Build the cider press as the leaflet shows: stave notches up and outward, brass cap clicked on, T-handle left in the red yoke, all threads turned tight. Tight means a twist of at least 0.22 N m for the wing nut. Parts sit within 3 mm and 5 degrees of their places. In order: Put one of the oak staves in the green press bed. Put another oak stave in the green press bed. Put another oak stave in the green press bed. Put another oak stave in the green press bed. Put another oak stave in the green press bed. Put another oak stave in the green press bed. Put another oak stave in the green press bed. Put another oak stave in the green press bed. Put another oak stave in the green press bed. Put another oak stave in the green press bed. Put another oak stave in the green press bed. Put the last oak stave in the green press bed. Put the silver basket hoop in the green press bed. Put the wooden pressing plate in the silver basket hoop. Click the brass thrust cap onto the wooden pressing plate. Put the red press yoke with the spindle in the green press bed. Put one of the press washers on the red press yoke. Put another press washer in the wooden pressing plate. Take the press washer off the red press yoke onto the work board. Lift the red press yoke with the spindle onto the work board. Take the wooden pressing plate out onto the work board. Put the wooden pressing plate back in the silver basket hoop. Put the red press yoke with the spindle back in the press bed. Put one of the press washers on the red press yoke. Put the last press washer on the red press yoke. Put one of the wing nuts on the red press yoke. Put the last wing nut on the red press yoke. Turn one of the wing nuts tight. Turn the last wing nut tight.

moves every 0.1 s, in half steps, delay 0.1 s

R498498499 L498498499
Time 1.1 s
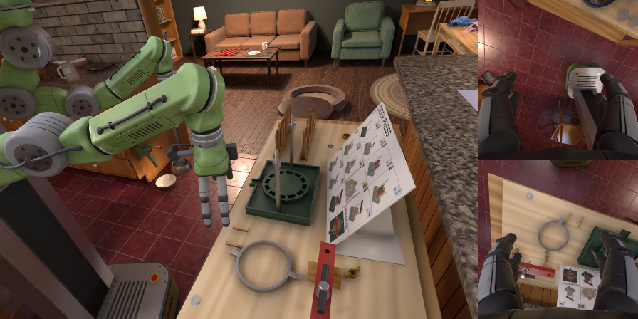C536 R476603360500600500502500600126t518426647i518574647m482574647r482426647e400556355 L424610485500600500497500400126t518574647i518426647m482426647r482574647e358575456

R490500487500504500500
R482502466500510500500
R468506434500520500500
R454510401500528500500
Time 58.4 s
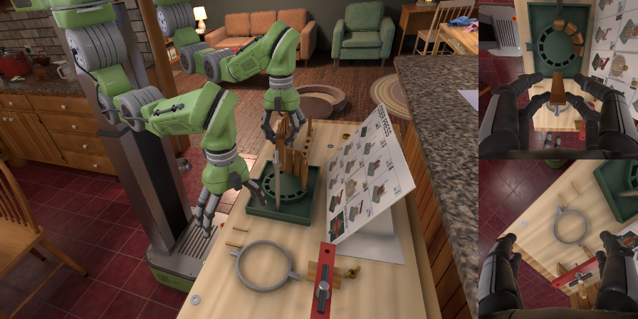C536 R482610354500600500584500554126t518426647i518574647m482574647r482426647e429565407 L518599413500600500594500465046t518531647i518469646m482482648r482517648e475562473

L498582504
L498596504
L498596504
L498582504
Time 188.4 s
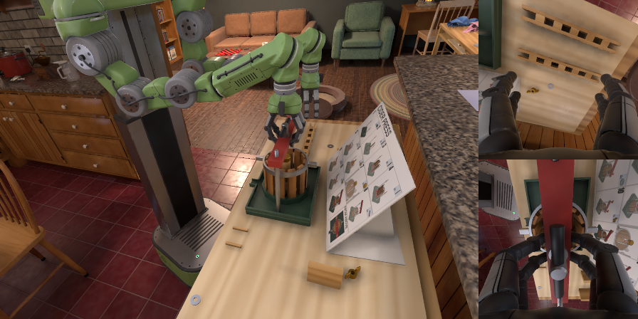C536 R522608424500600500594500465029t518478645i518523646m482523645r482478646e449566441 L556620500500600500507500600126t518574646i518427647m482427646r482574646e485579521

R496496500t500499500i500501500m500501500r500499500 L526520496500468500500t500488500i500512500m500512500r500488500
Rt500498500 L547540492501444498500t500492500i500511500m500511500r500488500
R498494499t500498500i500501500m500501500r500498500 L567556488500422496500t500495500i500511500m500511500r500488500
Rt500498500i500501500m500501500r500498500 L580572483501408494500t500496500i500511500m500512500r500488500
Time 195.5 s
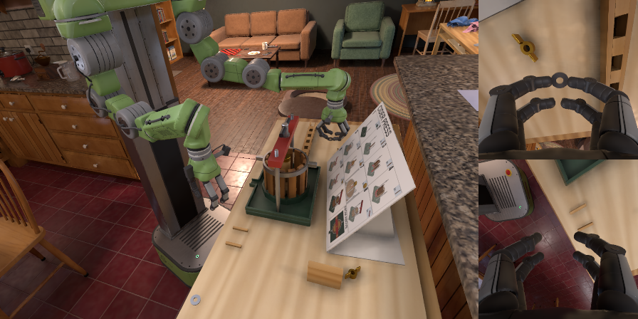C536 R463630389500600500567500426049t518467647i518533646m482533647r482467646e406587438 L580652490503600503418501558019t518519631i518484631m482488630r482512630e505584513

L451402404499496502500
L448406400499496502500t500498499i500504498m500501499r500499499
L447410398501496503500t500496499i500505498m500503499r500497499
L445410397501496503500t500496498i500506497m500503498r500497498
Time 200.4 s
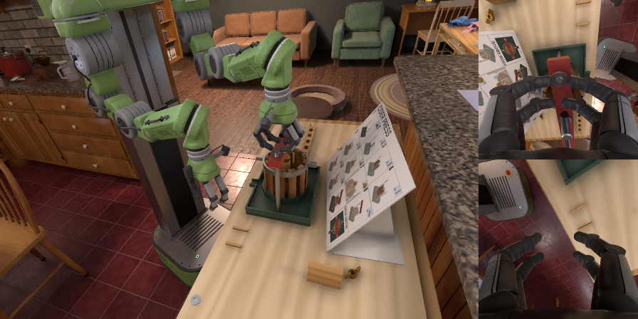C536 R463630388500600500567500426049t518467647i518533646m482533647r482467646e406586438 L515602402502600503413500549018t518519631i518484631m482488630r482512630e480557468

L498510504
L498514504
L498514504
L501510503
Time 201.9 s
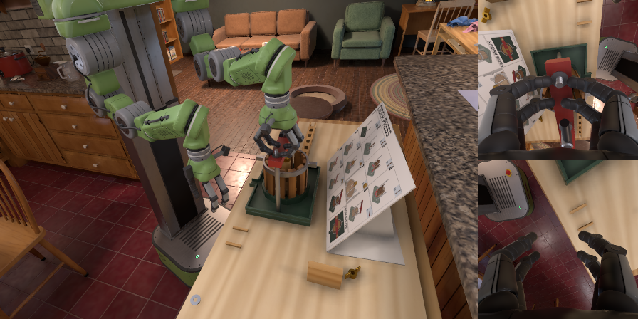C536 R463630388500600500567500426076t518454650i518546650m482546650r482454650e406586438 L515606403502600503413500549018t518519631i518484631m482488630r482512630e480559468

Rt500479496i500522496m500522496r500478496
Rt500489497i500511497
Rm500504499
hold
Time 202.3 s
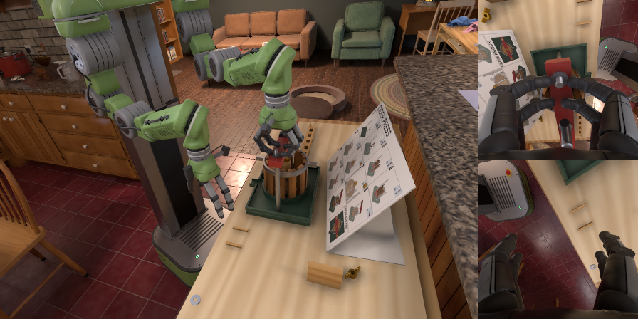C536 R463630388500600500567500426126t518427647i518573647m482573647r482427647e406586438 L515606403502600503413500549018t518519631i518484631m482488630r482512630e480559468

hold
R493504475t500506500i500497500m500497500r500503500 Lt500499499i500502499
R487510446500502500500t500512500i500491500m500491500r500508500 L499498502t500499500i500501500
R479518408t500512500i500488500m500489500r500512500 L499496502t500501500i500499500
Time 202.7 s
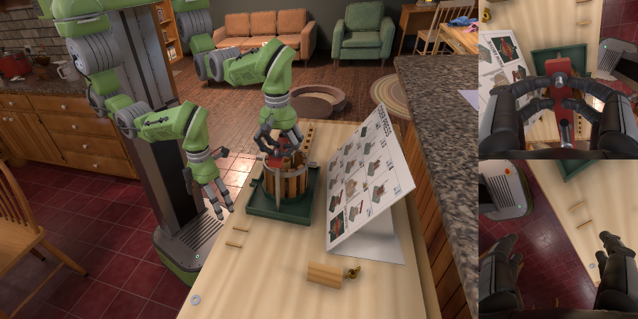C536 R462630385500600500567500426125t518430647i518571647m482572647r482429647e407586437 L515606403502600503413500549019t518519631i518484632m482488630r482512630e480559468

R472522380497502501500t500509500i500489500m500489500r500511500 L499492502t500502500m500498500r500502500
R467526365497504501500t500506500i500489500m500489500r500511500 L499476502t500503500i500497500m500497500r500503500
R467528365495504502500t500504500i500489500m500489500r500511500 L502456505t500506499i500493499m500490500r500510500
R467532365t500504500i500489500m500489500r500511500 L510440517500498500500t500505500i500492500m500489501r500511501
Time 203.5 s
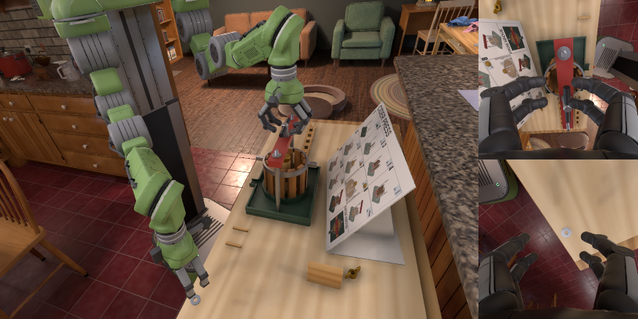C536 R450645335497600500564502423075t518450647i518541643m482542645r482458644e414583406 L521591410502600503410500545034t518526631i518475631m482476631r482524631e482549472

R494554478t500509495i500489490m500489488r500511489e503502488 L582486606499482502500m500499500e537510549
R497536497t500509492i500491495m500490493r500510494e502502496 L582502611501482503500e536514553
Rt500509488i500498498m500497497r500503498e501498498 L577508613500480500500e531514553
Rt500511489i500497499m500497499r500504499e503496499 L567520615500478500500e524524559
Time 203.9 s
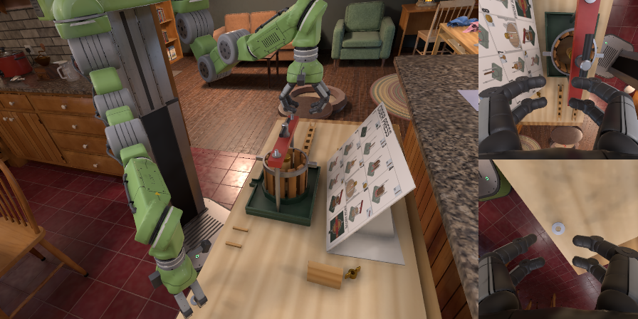C536 R449654330497600498563500423049t518462640i518527631m482528631r482472631e415582400 L538588430501600502406500533034t518525631i518475630m482475631r482525631e489550483

Rt500509493m500498500 L556530616500478500500
Rt500506498i500499500m500499500r500501500 L543542620500476500500
Rt500501502i500490497m500490497r500510497 L534550617500476500500
Rt500502499i500499500m500499500r500501500 L525556618499474502500
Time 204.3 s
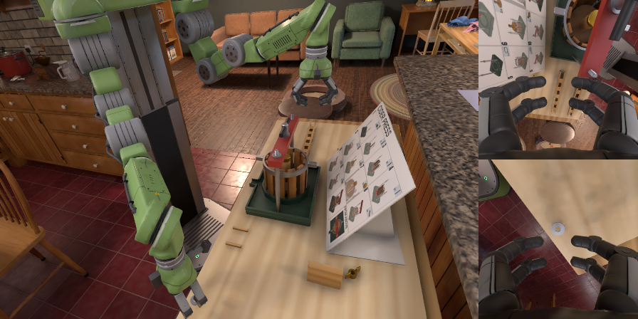C536 R449654330497600497563500423037t518473632i518526631m482526631r482474631e415582400 L549595453501600501401500517034t518525631i518475630m482475631r482525631e491556496

Rr500499500 L518560617499472502500
Ri500504501 L514564618500472500500
L512562617502472501500
L508560615502472501500
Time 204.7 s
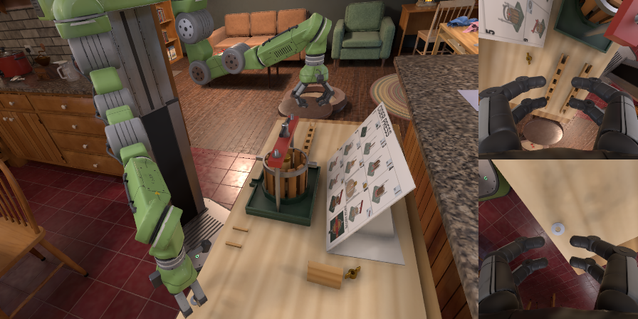C536 R449654330497600497563500423034t518474630i518525630m482525631r482476630e415582400 L554608477500600500400500498034t518525631i518475630m482475631r482525631e488566510

L507556608500472500500
L504546589500478500500
L503530563502484501500
L502514531
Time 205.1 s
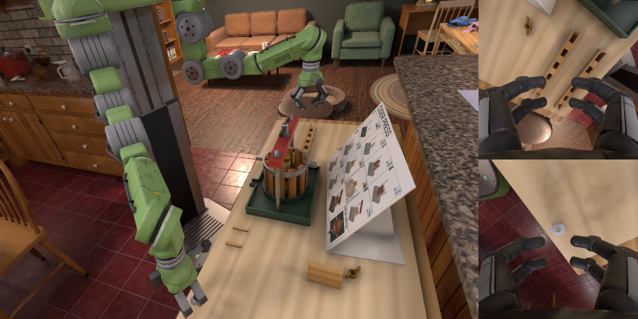C536 R449654330497600497563500423035t518474630i518525630m482525631r482475630e415582400 L555618497499600499402499481034t518525631i518475630m482475631r482525631e485574519

L500504511
L499500502501500498500
R499498502 L497498501
hold
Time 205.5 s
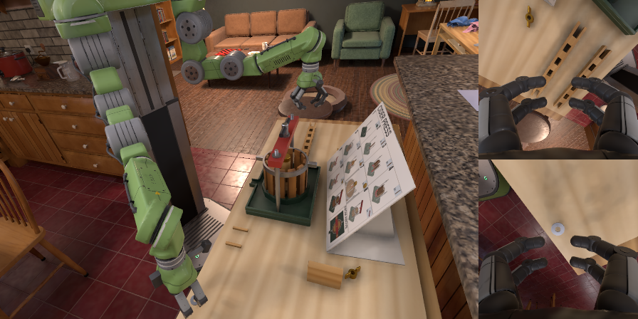C536 R449654330497600497563500423035t518474630i518525630m482525631r482475630e415582400 L556620499500600500402500478034t518525631i518475630m482475631r482525631e484576520

hold
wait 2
R498498504 L498500499
hold
hold
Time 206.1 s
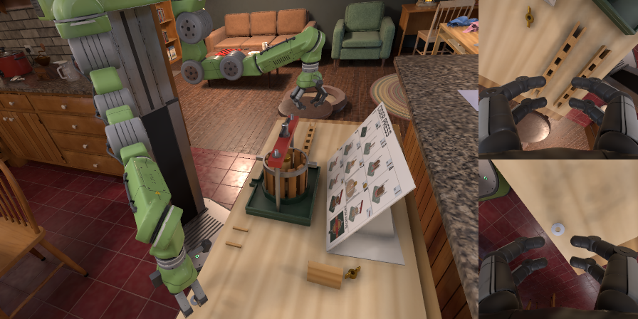C536 R449654330497600497563500423035t518474630i518525630m482525631r482475630e415582400 L556620499500600500402500478034t518525631i518475630m482475631r482525631e484576520

R499500502
hold
R499508502
R497524501
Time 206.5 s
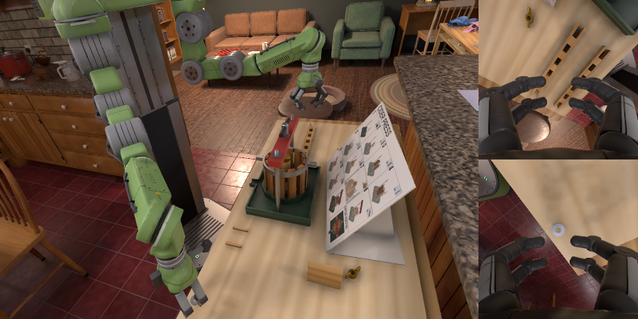C536 R449654330497600497564500423035t518474630i518525630m482525631r482475630e415582400 L555620499500600500402500478034t518525631i518475630m482475631r482525631e484576520

R496538500
R498546499500500500500
R499540502
R499528502
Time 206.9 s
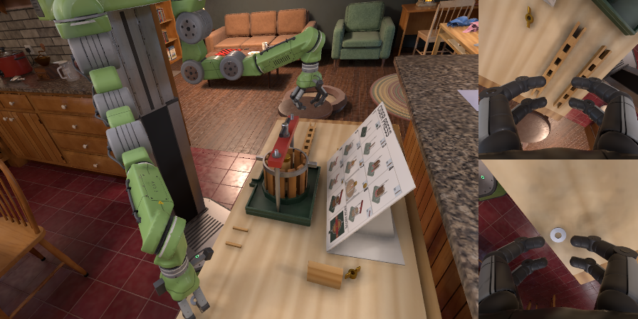C536 R449662330496600498564500423035t518474630i518525630m482525631r482475630e416584399 L555620499500600500402500478034t518525631i518475630m482475631r482525631e484576520

R499514502
R497504501
Ri500501501
hold
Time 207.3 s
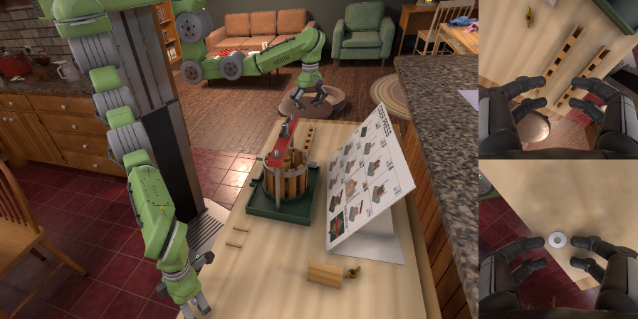C536 R449665330497600497564500423035t518474630i518525630m482525631r482475630e416584398 L555620499500600500402500478034t518525631i518475630m482475631r482525631e484576520

Rt500500501i500501501
Rt500507501i500495501m500494500r500505501
Rt500511501i500490501m500490500r500510501
Rt500502499i500497499m500497499r500503499
Rt500502498i500495498m500496498r500505497
Rt500501499i500496498m500496498r500504498
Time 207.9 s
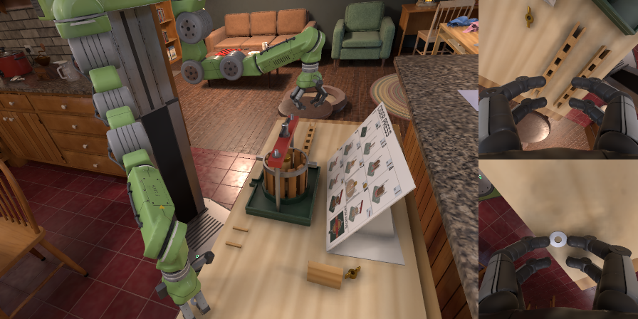C536 R449665330497600497564500423022t518482630i518519630m482519630r482482631e416585398 L555620499500600500402500478034t518525631i518475630m482475631r482525631e484576520

hold
Rt500502500
Rt500503499i500496499m500498499r500502499
Ri500495499m500498500
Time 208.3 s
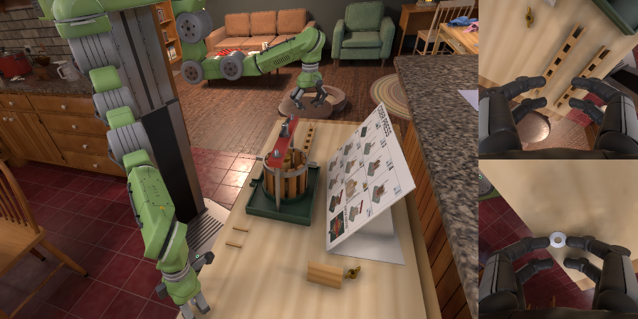C536 R449665330497600497564500423020t518482629i518518629m482515628r482486628e416585398 L555620499500600500402500478034t518525631i518475630m482475631r482525631e484576520

R499496502t500503500m500498500r500502500
R499490502
R499482502
R499476502t500505498i500493498m500498500r500502500
R503462508
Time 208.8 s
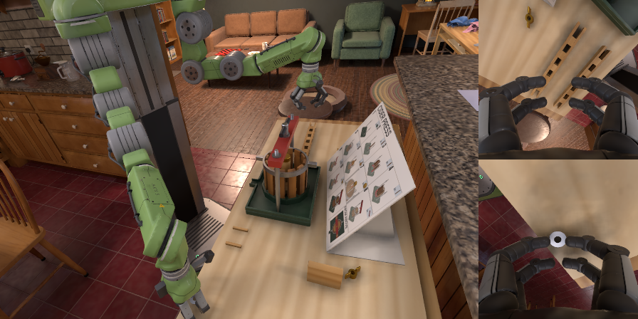C536 R449663330497600497563500423020t518482631i518518630m482513628r482487629e416585399 L556620499500600500402500478034t518525631i518475630m482475631r482525631e484576520

R510440522500498500500
R524420539500494500500
R540408563502490501500
R553408582502486501500
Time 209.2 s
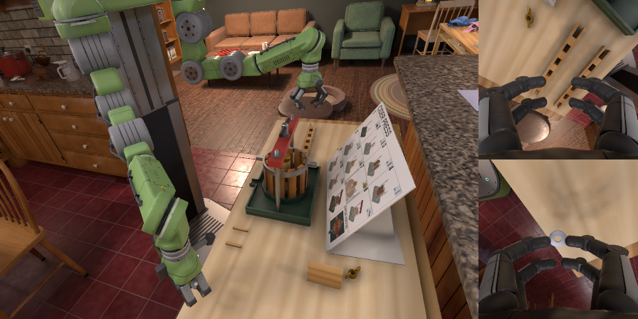C536 R453651335497600497566499425019t518482631i518517631m482511628r482489628e415584403 L555620499500600500402500478034t518525631i518475630m482475631r482525631e484576520

R560410592502486501500
R564416594502486501500
R566418594502486501500
R565420596502484501500
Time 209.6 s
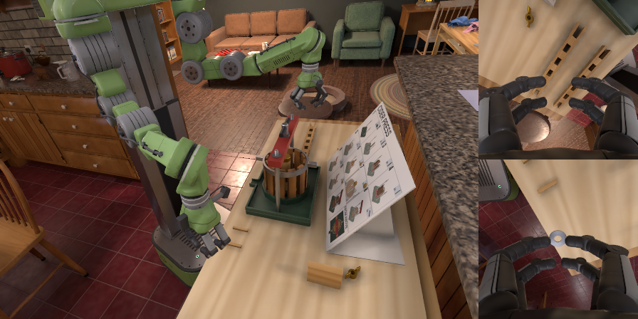C536 R465633353498600496573499431019t518482631i518517631m482511628r482489628e418581414 L556620499500600500402500478034t518525631i518475630m482475631r482525631e484576520

R565422596504484502500
R564422598504484502500
R567420597502486501500
R566422599502486501500
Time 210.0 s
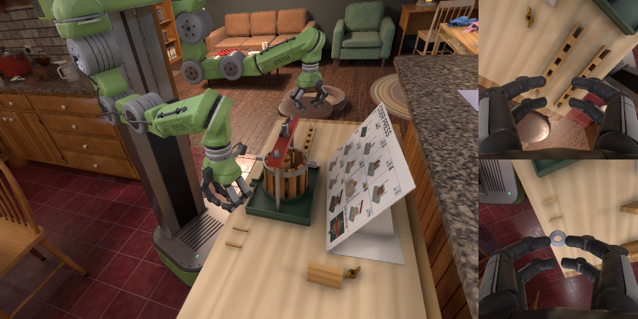C536 R479617372498600496580499440019t518482631i518517631m482511628r482489628e423575422 L556620499500600500402500478034t518525631i518475630m482475631r482525631e484576520

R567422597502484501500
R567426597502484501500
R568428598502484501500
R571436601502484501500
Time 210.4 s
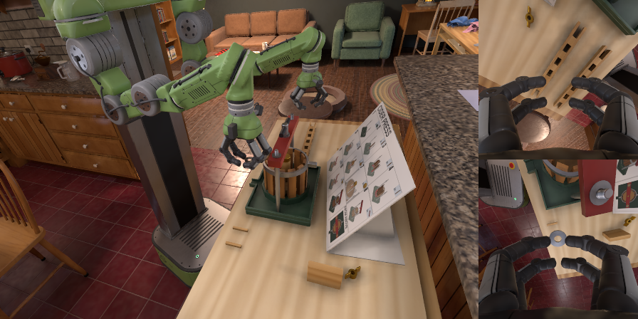C536 R493602392498600496586500449019t518482631i518517631m482511628r482489628e429565429 L556620499500600500402500478034t518525631i518475630m482475631r482525631e484576520

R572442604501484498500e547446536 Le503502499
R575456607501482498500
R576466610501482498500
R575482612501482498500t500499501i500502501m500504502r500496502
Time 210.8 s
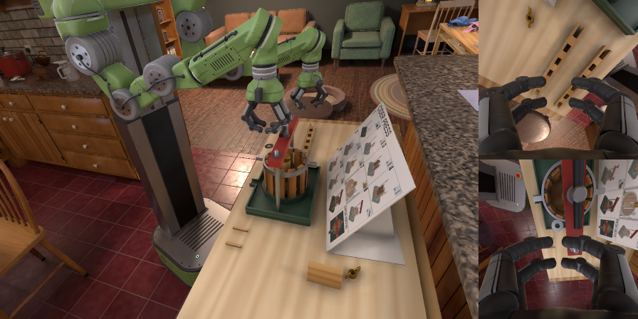C536 R509591413498600496591500460010t518486629i518512629m482511628r482489628e439554437 L556620499500600500402500478034t518525631i518475630m482475631r482525631e484576520

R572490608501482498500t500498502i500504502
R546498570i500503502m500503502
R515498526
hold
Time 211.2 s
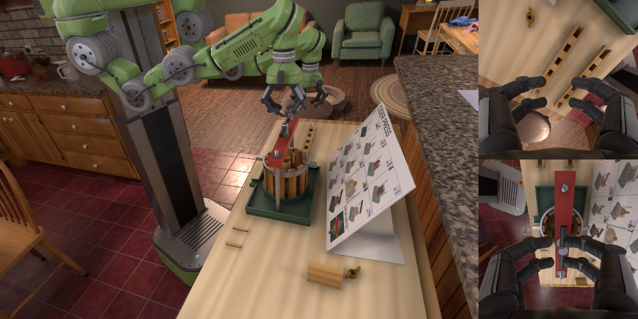C536 R522590431498600495595501468014t518485630i518515630m482515630r482485630e450551445 L556620499500600500402500478034t518525631i518475630m482475631r482525631e484576520

hold
R491498492500480500500t500497500i500504500m500504500r500496500
R487496485500456500500t500491500i500509500m500509500r500491500
R476496474502426501500t500490500i500510500m500510500r500490500
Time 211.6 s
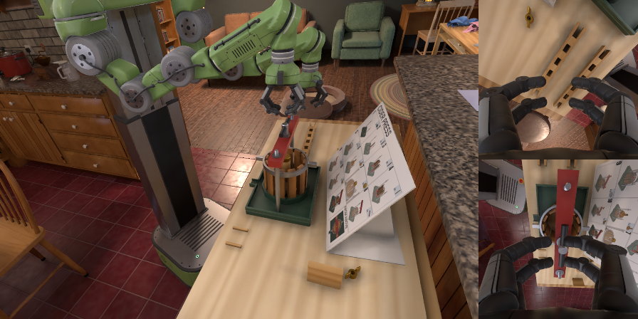C536 R521589430499600496597500477018t518483630i518517630m482517631r482483630e450551445 L555620499500600500402500478034t518525631i518475630m482475631r482525631e484576520

R469494462503404499500e474502480
R465494456504392500500e476506476
R466494454504388502500e480504476
R467494457503388503500e486496476
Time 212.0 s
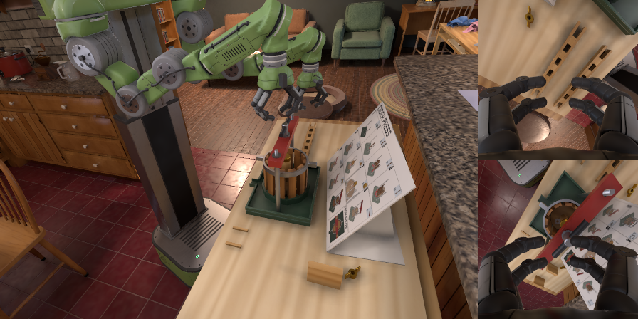C536 R516588422502600498590500543035t518474630i518525631m482525631r482475630e444552442 L556620499500600500402500478034t518525631i518475630m482475631r482525631e484576520

R469494460503394503500e489496480
R474496469501412503500e492498483
R481496479501438503500e494498489
R488498488499466502500
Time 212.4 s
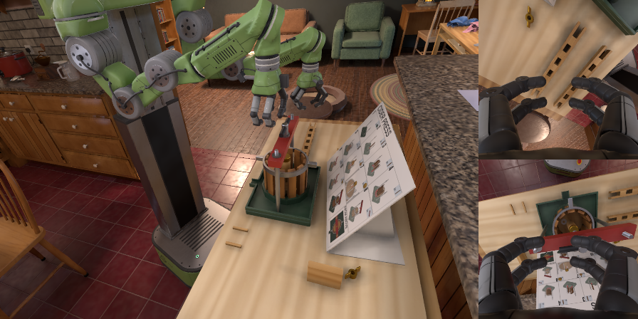C536 R510588415501600500543500590035t518474631i518525631m482526631r482474630e441551438 L556620499500600500402500478034t518525631i518475630m482475631r482525631e484576520

hold
hold
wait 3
R494498499
hold
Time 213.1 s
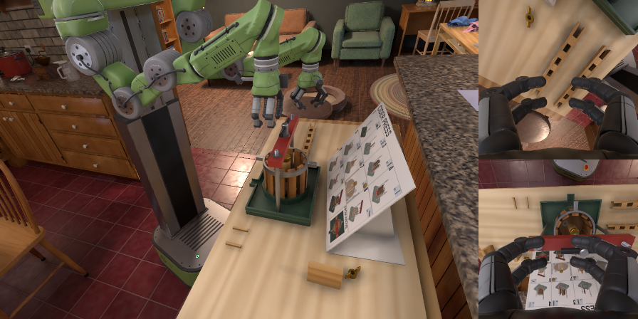C536 R510588414500600500535500594035t518474631i518525631m482526631r482474630e440551437 L556620499500600500402500478034t518525631i518475630m482475631r482525631e484576520

hold
R496500498
hold
R497498497500502500500
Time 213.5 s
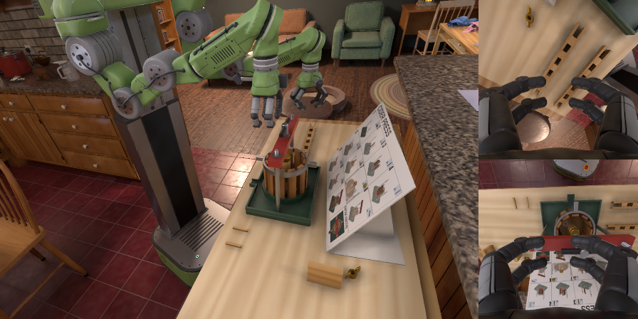C536 R509588414500600500535500594035t518474631i518525631m482526631r482474630e440551437 L556620499500600500402500478034t518525631i518475630m482475631r482525631e484576520

R502496486500514500500
R505494469501532498500
R513494445499558497500
R518496425498576495500
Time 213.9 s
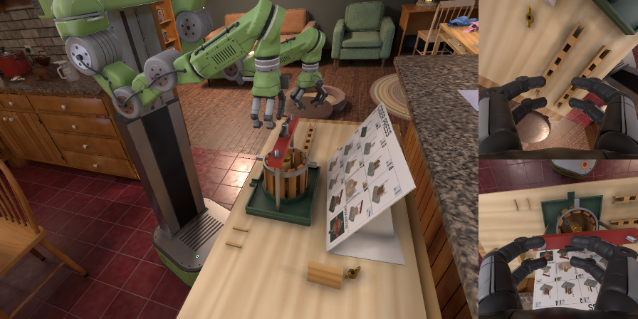C536 R510587411500600500544500590035t518474631i518525631m482526631r482474630e441551436 L556620499500600500402500478034t518525631i518475630m482475631r482525631e484576520

R518508425496576494500e528510462
R514520438495564496500e517510472
R508534462497542497500e510524483 Le503500499
R502540481497522497500e504532491 Le503498499
